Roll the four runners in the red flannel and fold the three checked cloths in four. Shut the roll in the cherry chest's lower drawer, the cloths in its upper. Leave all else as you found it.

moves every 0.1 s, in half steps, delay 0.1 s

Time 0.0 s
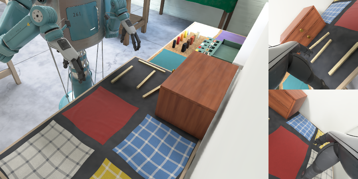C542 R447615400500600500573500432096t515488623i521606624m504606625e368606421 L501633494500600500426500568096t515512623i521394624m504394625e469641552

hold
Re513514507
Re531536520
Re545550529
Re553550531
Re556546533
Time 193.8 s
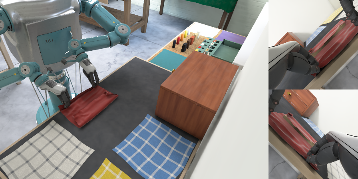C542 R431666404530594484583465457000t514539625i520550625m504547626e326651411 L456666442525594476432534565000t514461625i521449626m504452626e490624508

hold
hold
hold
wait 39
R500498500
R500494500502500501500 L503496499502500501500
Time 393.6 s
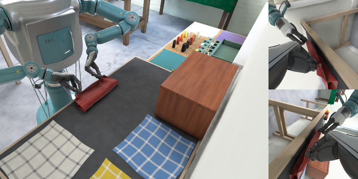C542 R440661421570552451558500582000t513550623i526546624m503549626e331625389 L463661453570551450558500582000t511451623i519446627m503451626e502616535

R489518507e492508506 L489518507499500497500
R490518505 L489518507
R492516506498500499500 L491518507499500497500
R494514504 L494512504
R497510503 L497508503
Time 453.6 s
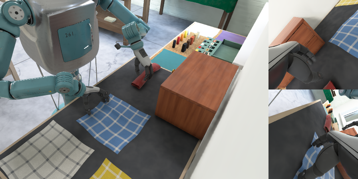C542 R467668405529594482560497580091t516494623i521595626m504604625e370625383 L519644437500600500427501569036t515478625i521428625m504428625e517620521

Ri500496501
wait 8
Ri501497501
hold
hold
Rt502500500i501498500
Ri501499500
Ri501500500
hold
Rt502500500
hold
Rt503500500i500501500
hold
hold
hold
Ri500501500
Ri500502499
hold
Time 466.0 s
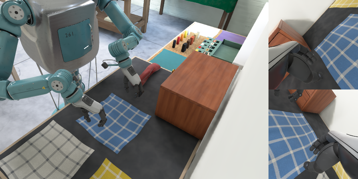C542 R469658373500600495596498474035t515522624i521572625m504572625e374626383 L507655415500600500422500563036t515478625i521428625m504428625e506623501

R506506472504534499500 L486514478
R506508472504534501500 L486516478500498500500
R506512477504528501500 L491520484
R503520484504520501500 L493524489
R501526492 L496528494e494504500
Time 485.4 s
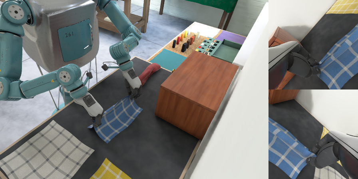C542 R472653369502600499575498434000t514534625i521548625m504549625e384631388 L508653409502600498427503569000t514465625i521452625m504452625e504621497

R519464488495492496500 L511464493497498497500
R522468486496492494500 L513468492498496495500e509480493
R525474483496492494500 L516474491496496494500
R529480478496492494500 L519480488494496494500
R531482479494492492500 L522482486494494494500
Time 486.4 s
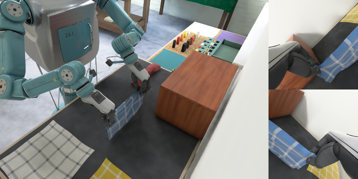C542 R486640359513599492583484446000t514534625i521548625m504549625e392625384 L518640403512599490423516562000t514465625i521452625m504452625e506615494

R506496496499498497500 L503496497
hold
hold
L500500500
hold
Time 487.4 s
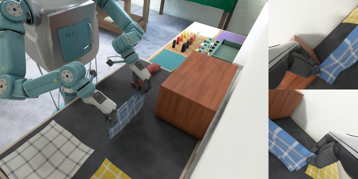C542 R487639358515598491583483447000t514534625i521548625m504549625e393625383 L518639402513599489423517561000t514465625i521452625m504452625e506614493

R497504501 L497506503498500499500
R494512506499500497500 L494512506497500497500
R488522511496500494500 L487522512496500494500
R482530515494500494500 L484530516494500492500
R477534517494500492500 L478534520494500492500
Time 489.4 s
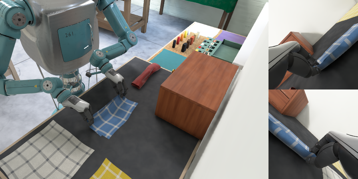C542 R463664378538589476575455453000t514535625i521549625m504549625e354639405 L494664422535589472430545556000t514465625i521452625m504452625e499636512

R477510517498500499500 L477510517499500497500
R478508515 L478508515
R483506513 L481506512
R489504507501500498500 L489504507
R495504502 L495504502
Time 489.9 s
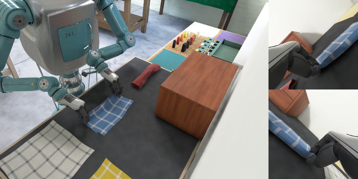C542 R457666382539589475575454453000t514535625i521549625m504549625e348639410 L489666426536588471431547555000t514465625i521452625m504452625e496639514

hold
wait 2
R500498500t502514496i499492497m500499499
R501498498t501505498i500502500m500506500
R503498499t501496500i501513501m500515501
R503498499t501493500i501517501m500516501
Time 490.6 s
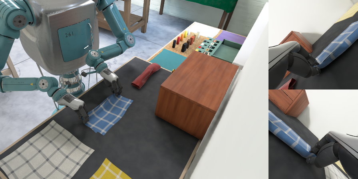C542 R457666382540588475575453453000t514535625i520549625m504550625e347638411 L488667426536588471431547555000t514465625i521452625m504452625e496639515

R503498499t501491500i500516499
Rt500495500i500509499
R501498498i500503500
hold
R500500500
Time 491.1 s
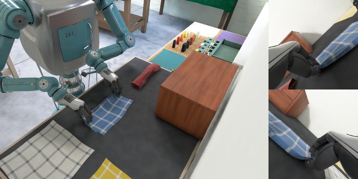C542 R458666382540588475575453453024t515527624i521567625m504566626e347638411 L488667426536588471431547555000t514465625i521452625m504452625e496639515

hold
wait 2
R497500503
R492500506
R484500509
R478498514
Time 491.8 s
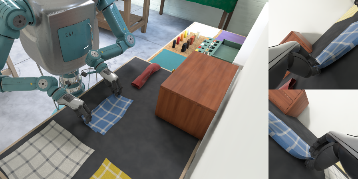C542 R456666382540588475575453453024t515527624i521567626m504566626e346638411 L488667426536589471431547555000t514465625i521452625m504452625e496639515

R477496517e478490509
R480492514e479490505
R484482509e485488499
R492472506e493488491
R502466501e505492480
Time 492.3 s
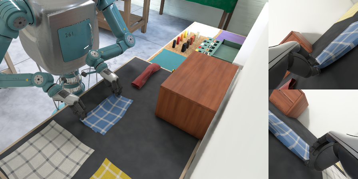C542 R451663386540588475575453453024t515527624i521567626m504566626e341636413 L488666426536588471431547555000t514465625i521452625m504452625e496639515

R515466493501502503500e520498469
R535474480502500505500e544504458
R553482470504500508500
R564488463506500508500
R566492462507500509500
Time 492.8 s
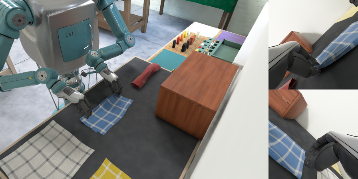C542 R459656381536590477576457451024t515527624i521567626m504566626e349636404 L488667426536588471431547555000t514465625i521452625m504452625e496639514

R564498463506500508500
R561506464506500508500
R558516468504500508500
R554522468504500506500
R545524474504500506500
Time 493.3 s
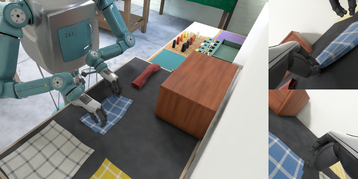C542 R476658372528594482579466449024t515527624i521567626m504566626e370638396 L488667426536588471431547555000t514465625i521452625m504452625e496639514

R537524479
R522524486501500503500
R509524493
R503518497
R500514500
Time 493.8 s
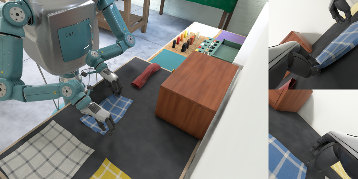C542 R482665368526595484580470449024t515527624i521567626m504566626e379638396 L488667426536588471431547555000t514465625i521452625m504452625e496639514

hold
R500502500
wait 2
R500500500
R500502500
R500504500
R497506501
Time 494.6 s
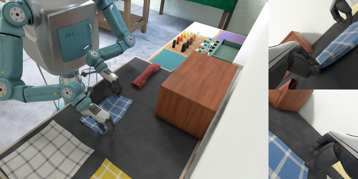C542 R482666368526595484580470449024t515527624i521567626m504566626e379639396 L488667426536588471431547555000t514465625i521452625m504452625e496639515

R495504502
R492502504
R490502503
R488502504
R486502504
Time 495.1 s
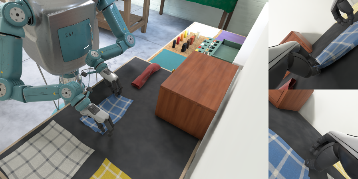C542 R481667368526595484580469449023t515528624i521567626m504566626e377639397 L488667426536588471431547555000t514465625i521452625m504452625e496639515

R486502504
R488502504
R488502504t500498501
R488502504
R488502504t500497501
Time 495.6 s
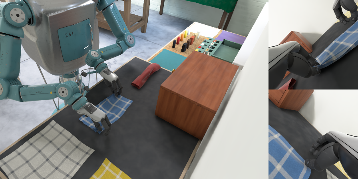C542 R478667370526595484580470449022t515529624i521567626m504566626e374639397 L488667426536588471431547555000t514465625i521452625m504452625e496639515

R490502503
R494502500t500496500
hold
Rt499495500
R500502500
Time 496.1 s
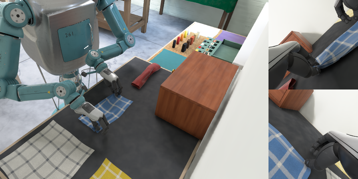C542 R476667370526595484580470449023t516528624i521567626m504566626e372639397 L488667426536588471431547555000t514465625i521452625m504452625e496639515

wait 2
R500500500 Lt502488496i500504498m500499499
R500496500 L503498499t501499498i500492500m500489500
R500494500 Lt501507499i500485501m500485500
R500494500t499498501 L503498499t500509499i499485499m500484500
R500492500t500501501 L503498499t500508500i500487500m500491500
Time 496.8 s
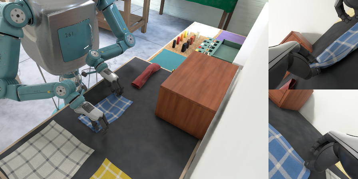C542 R475666370526595484580470449027t515525624i521567626m504566626e371639397 L489666426536589471431547555012t515468624i521442625m504440625e496639514

R502492501t500503500 Lt500503500i500494500
L501498498
R500500500
Re498494495
hold
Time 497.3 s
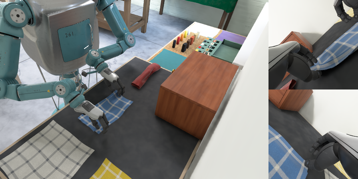C542 R476665370526595484580470449025t515527625i521567626m504566626e372639397 L489666426536588471431547555024t515473624i521434625m504433625e496639514

hold
hold
hold
R500496500 L497500503
R500494500500498500500 L491500507
R500488500 L485500512e499502502
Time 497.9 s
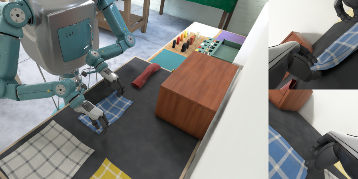C542 R476664370526595484580470449024t515527625i521567626m504566626e371638396 L488666426536588471431547555024t515473624i521434625m504433625e496639514

R498484499501498503500 L479498516e497504501
R498480499501498503500 L479496518e495504502
R497478501501494503500 L479492516
R495474502501490503500 L485482512
R495470502502486505500 L491470507
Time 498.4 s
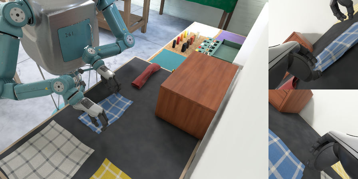C542 R475660371524596485583471452024t515527625i521567626m504566626e371636393 L483664430536588471431547555024t515473624i521434625m504433625e495640515

R494466504502482505500 L497462503500502500500
R492468506504480506500 L502462501502506501500
R487476508502478505500 L506468496505514504500
R485482512502474507500 L510476491509522505500e535476504
R485486514502472507500 L513480488511528506500e542470508
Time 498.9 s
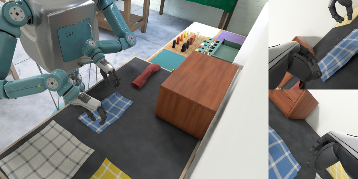C542 R472652372522597491591477467024t515527625i521567626m504566626e369628386 L483656430533590470435544562024t515473624i521434625m504433625e497638515

R485488514502472505500 L514480486512530508500e543468511
R483490513501472504500 L514482486512532508500
R482490515501470504500 L514482486512532508500
R482488515502470505500 L515482486512532508500
R483488513502472505500 L514480486510532508500
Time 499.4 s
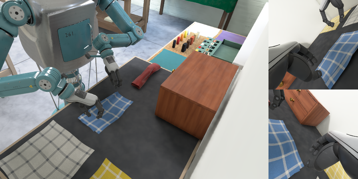C542 R468649377518598497598482492024t515527625i521567626m504566626e365620381 L486651427518595474452532582024t515473624i521434625m504433625e508629517

R483490513501472504500 L514482486510532508500
R485490514500472506500 L514484486512532508500
R484492516500472506500 L514486484511532506500
R486494516500472506500 L513488481511532504500
R490496518501470504500 L514492479509532503500e525458490
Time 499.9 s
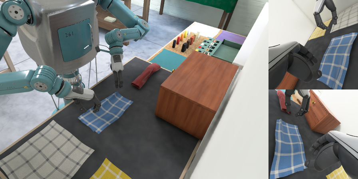C542 R463647381513599502597486518024t515527625i521567626m504566626e363614378 L489647423506598480478521595024t515473624i521434625m504433625e516620519

R491496518501470504500 L513496475508534501500e521458488
R491498518498472506500 L513498475508534501500
R491498520498472506500 L513496475508534501500
R491498520499472504500 L513498475508534501500
R491498518499472504500 L513498475508532501500
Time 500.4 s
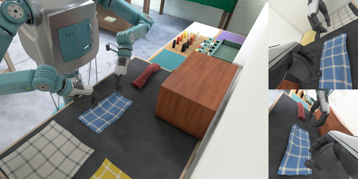C542 R460646386508600503590491543024t515527625i521567626m504566626e366613377 L493646417500599488508512599024t515473624i521434625m504433625e521609514

R490498516498472506500 L512498477509532499500
R492498516498474506500 L512496479507530498500
R493498514499480504500 L509496482506524500500
R495498509499486502500 L507498487504516501500
hold
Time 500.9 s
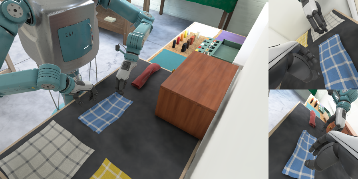C542 R458645390504600503578495562024t515527625i521567626m504566626e370613376 L495645411498600495533506594024t515473624i521434625m504433625e520603507

L503500499500502500500
L500500500
hold
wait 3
L499500502
hold
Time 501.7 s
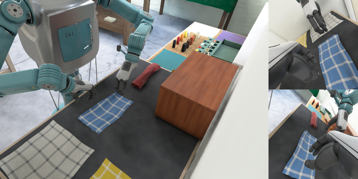C542 R458645390504600503577495564024t515527625i521567626m504566626e370613376 L496645411498600495535505594024t515473624i521434625m504433625e520603505

hold
hold
R505504510500496500500t500495500i500505500m500505500 L494506494501504498500t500506500i500494500m500494500
R510510520496492499500t500490500i500510500m500511500 L488510487501508498500t500512500i500488500m500488500
R518518534494488498500t500488500i500512500m500512500 L479516476501516496500t500512500i500489500m500489500
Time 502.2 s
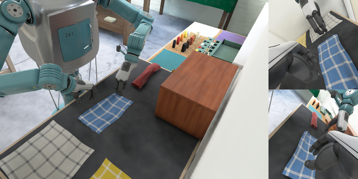C542 R459646391504600503576495565030t515524625i521569626m504569626e371614376 L495646410498600495537505593031t515476624i521430625m504430625e520603505

R524522545492484497500 L473522469502522494500i500493500
R528526552491480497500 L468526463502524494500
R528528552489480496500 L467528463500524494500
R526530547491482497500 L470530466500520494500
R520532539494486498500 L476534472502516494500
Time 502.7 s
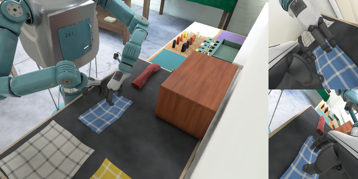C542 R465652403507600495564499576050t515514625i521580626m504579626e379619378 L487652402502600497555502584050t515486624i521421625m504421625e512604494

R514536526497490497500 L485538482501510496500
R509538516 L491538490
R506536508500498500500 L495536496
R501534503 L497532497
R500530500 L499528497
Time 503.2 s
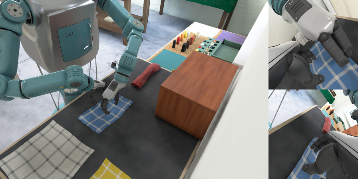C542 R468662409508600494559500580050t515514625i521580626m504579626e383624382 L484662398504600497560500580050t515486624i521421625m504421625e505608488

R500526500 L500528500e496506501
R500520500 L500522500
R500514500 L502512501
L500506500
L500502500
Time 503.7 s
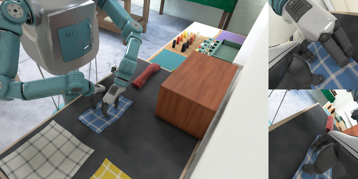C542 R468667408508599494559500580050t515514625i521580626m504579626e383626383 L484667398504600497559500580050t515486624i521421625m504421625e504610488

hold
R500500500
hold
R500504500 L500504500
R500508500 L500508500
R500510500 L500508500
R501510498 L500510500
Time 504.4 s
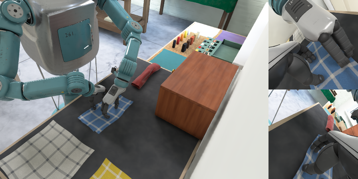C542 R468668409508599494559500580050t515514625i521579626m504579626e383626383 L484668398504600497559500580050t515486624i521421625m504421625e504610487

Rt501500500
hold
Ri500501500 Lm501499500
Lm501499501
Rt500501500 Lt500499501i501498501m501498501
hold
Rt500503500i500497500m500497500 Lt500496500i500502500m500502500
R500508500t500505500i500495500m500495500 Lt500494500i500505500m499505500
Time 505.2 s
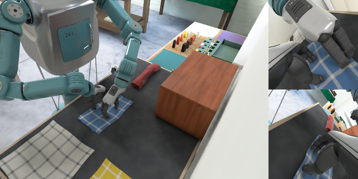C542 R469668409508599494559500581050t515514625i521579625m504579626e383626383 L484668398504600496559501581050t515486625i521422626m505421626e503610488

Rm500494500 L500510500i500506500
Rt500505500i500495500m500494500 Lt500495500m500505500e501496498
Rt500505500i500495500m500494500 Lt500495500i500506500m500505500
Ri500495500m500494500 Lt500495500i500506500m500505500
Rt501505500i500495500m500494500 Lt500495500i500506500m500505500
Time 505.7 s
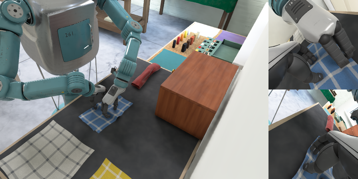C542 R469668409509599494559500580039t514518625i521574625m504570626e383626383 L483668397504600496559501580037t515480625i521427626m504428625e504610487

Rt501505500i500495500m500494500 Lt501494500i500506500m500505500
Rt501506500i500495500m500494500 Lt501494500i500507500m500505500
Rt500506500i500495500m500494500 Lt501494500i500507500m500505500
Rt500506500i500495500m500494500 Lt500494500i500507500m500505500
Rt500507500i500494500m500494500 Lt500494500i500507500m500505500
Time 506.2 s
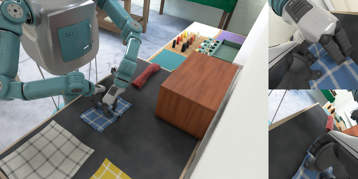C542 R469668409509599494559500580026t514524625i521568626m504561626e383626383 L483668397504600496559501580022t515472625i521435626m504436626e504610487

Rt501507500i500494500m500494500 Lt500494499i500508499m500505499
Rt501507500i500494500m500494500 Lt500493499i500508499m500506500
Rt501508499i500494499m500494499 Li500507499m500505500
Rt501508499i500494500m500493499 Lt500495500i500501500m500505500
Rt501503499i500495500m500493499 Lt500495500m500505500
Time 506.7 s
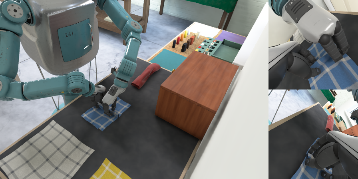C542 R469668409508599494559500580010t514531625i521559625m504553626e383626383 L483668397504600496559501580007t515466625i521444626m504444625e504610487

Ri500495500 Lt500494500m500505500
Ri500494500 Lt500493500m500506500
Ri500494500 Lt500492499m500506499
Rt501504499i500497499 Lt501493498i500503499m500503499
Rt501510498i500495498m501495498 Lt501488496i500507498m500504498
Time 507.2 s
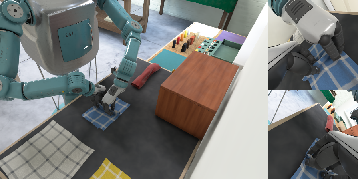C542 R469668409509599494559500580006t514530625i521553626m504549626e383626383 L483668398504600496559501580002t515463626i521443626m504448627e504610487

Rt502515496i500493496m501494497 Lt502483494i500510497m501506497
Rt503518495i499492496m501493496 Lt502482494i499510497
hold
hold
Le503496499
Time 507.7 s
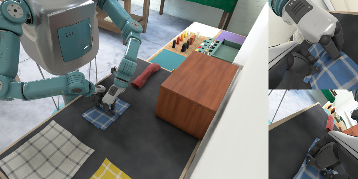C542 R469668409509599494559500580001t514533624i520549625m504549626e383626383 L483668398504600496559500580000t515462625i520446626m504448626e504610487

R500508500 L502510501
hold
hold
L503510499
R499508502
hold
